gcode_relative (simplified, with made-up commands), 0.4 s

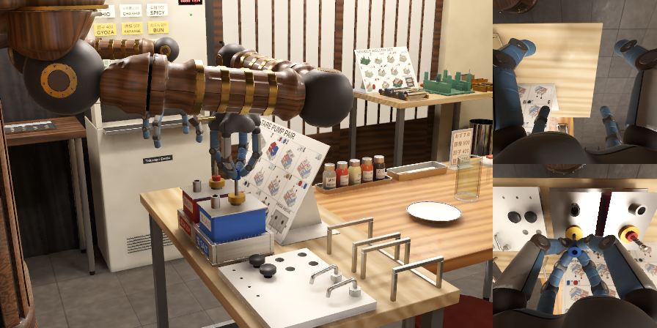R 521 92 204, 0 1 -100, 71 71 1, 17, tips 0 -19 178, 18 0 177, 0 18 178, -19 0 178. L 498 571 194, 1 -1 -100, -70 71 -1, 176, tips 0 98 179, 97 0 179, 0 -98 179, -98 0 179. Base. Camera -25 -1191 639, 39 87 -29, 91 -42 -2

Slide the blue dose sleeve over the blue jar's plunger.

T1 G91 G1 X0.4 Y-0.7 Z-9.7 A0.0 B0.0 C0.0 S2.0
T2 G91 G1 X0.0 Y0.0 Z0.0 A0.0 B0.0 C0.0 S176.1
